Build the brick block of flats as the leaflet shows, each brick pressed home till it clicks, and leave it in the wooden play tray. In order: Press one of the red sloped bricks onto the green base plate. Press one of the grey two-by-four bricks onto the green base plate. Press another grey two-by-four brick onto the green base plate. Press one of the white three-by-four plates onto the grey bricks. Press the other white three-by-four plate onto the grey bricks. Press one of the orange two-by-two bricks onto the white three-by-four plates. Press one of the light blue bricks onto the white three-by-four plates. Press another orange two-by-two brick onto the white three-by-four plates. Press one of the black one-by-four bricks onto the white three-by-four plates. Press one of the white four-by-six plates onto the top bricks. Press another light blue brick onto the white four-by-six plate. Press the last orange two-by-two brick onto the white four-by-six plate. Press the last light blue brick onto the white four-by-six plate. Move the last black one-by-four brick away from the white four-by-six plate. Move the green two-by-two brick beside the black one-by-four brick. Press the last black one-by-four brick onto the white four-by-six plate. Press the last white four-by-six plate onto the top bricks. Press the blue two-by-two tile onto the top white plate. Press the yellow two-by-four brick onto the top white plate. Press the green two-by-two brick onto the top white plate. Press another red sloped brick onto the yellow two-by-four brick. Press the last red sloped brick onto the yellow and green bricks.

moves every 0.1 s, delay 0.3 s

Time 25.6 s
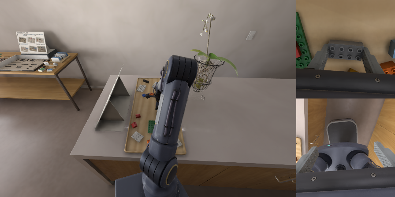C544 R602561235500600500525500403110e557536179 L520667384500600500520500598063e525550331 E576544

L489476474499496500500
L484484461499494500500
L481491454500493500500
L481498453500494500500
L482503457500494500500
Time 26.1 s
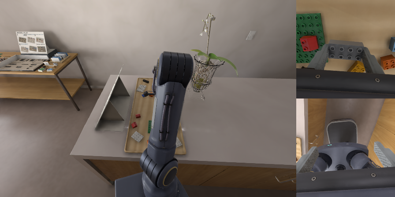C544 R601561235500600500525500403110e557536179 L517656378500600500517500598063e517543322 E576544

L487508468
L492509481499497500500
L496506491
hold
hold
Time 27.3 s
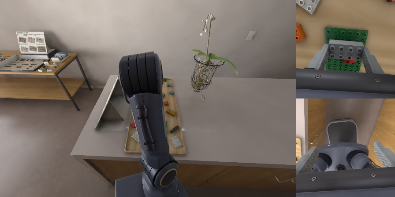C544 R602561235500600500525500403110e557536180 L508658354500600500505500600063e496537307 E576544

L500509499
L499507499
L499505499
L500504499
L500504499
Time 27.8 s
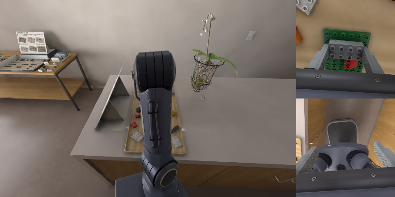C544 R602561235500600500525500403110e557536180 L508662354500600499505501600063e503538312 E576544

L500507499500500500500
L500511499
L500513499
L500512499
hold
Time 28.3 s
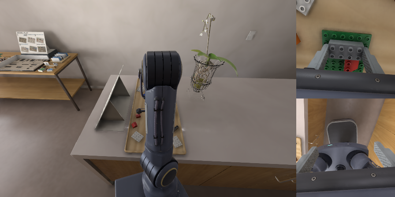C544 R602562235500600500525500403110e557536180 L508665354500600500505500600063e508539315 E576544

hold
L500505499
L500500499500500500510
L500499499500500500508
hold
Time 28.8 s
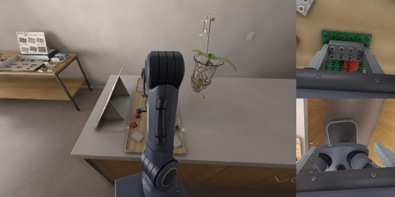C544 R602562235500600500525500403110e557536180 L508666355500600500505500600063e510539317 E576544

hold
L499497499
L500487499
L501478501500501500503
L503478515500504500500
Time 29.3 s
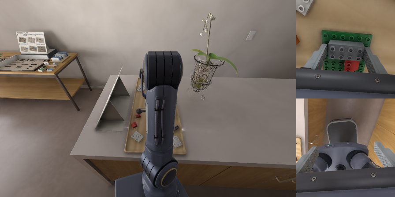C544 R602561235500600500525500403110e557536180 L508665354500600500505500600071e508539315 E576544

L507483531500507500500
L513489544500511500500
L515494552500513500500
L515497555500514500500
L515499555501515500500
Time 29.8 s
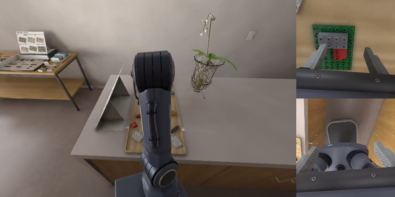C544 R602561235500600500525500403110e557536180 L511656364500600500513500599074e503538312 E576544

L515500554501515500500
L515500555501515500500
L515501556501515499500
L515502554501515499500
L514502552501514500500
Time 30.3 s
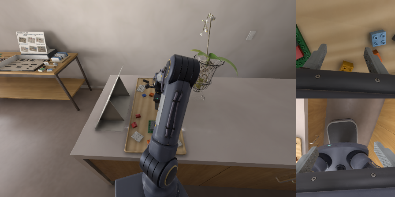C544 R602561235500600500525500403110e557536179 L519655395500600499540501592074e526549330 E576544

L512502546501512500500
L509502535501509500500
L506503524501506500500
L503501512
hold
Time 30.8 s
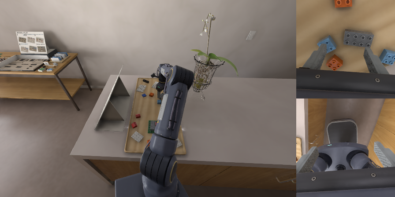C544 R601561235500600500525500403110e557536179 L527657422500600499562501578074e531568348 E576544

hold
hold
L499505500
L498512501
L498517500
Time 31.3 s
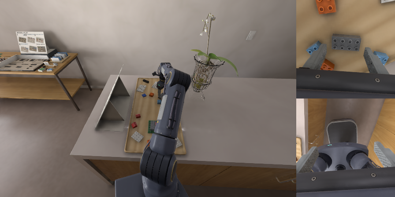C544 R601561234500600500525500403110e557536179 L528658427500600500565500576074e531575352 E576544

L499517499
L499512498
L499506499500499500460
L500502499500499500460
L500500499500500500460
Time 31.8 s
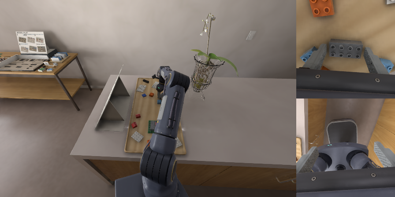C544 R601561234500600500525500403110e557536179 L528665427500600500565500576074e532578354 E576544

hold
hold
L499499499500500499460
L499499499500500499490
L499499499500500500490
